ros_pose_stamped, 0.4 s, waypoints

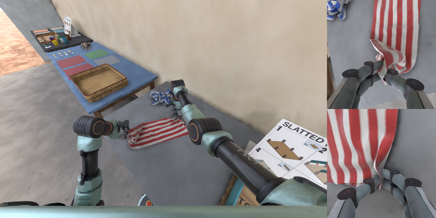R 611 -96 25, -17 -7 -98, 92 34 -19, 0, tips 0 -9 147, 12 6 147, -12 8 149. L 438 201 117, 44 -20 -87, -87 -32 -37, 0, tips 0 6 145, 12 -4 146, -12 -4 146. Base. Head 0 48. Camera 131 0 636, 67 0 -74, 0 -100 0
right_pose: {position: {x: 0.6111, y: -0.0961, z: 0.0246}, orientation: {x: -0.567, y: -0.818, z: 0.078, w: 0.052}}
right_gripper: {position: 0.0000}
right_thumb: {thumb_x: 0.0000, thumb_y: -0.0094, thumb_z: 0.1466}
right_index: {index_x: 0.0115, index_y: 0.0058, index_z: 0.1474}
right_middle: {middle_x: -0.0115, middle_y: 0.0075, middle_z: 0.1487}
left_pose: {position: {x: 0.4382, y: 0.2012, z: 0.1173}, orientation: {x: -0.774, y: 0.581, z: -0.246, w: 0.054}}
left_gripper: {position: 0.0000}
left_thumb: {thumb_x: 0.0000, thumb_y: 0.0056, thumb_z: 0.1453}
left_index: {index_x: 0.0115, index_y: -0.0037, index_z: 0.1464}
left_middle: {middle_x: -0.0115, middle_y: -0.0040, middle_z: 0.1464}
base: {forward: 0.0000, left: 0.0000, turn_left: 0.000}
head: {pan: -0.001, tilt: 0.838}

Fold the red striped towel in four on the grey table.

right_pose: {position: {x: 0.6135, y: -0.0959, z: 0.0239}, orientation: {x: -0.568, y: -0.818, z: 0.078, w: 0.050}}
right_thumb: {thumb_x: 0.0000, thumb_y: 0.0236, thumb_z: 0.1258}
right_index: {index_x: 0.0115, index_y: -0.0185, index_z: 0.1332}
right_middle: {middle_x: -0.0115, middle_y: -0.0221, middle_z: 0.1324}
left_pose: {position: {x: 0.4383, y: 0.2012, z: 0.1177}, orientation: {x: -0.774, y: 0.581, z: -0.245, w: 0.054}}
left_thumb: {thumb_x: 0.0000, thumb_y: -0.0235, thumb_z: 0.1260}
left_index: {index_x: 0.0115, index_y: 0.0186, index_z: 0.1332}
left_middle: {middle_x: -0.0115, middle_y: 0.0197, middle_z: 0.1332}
base: {forward: 0.0000, left: -0.0004, turn_left: 0.000}
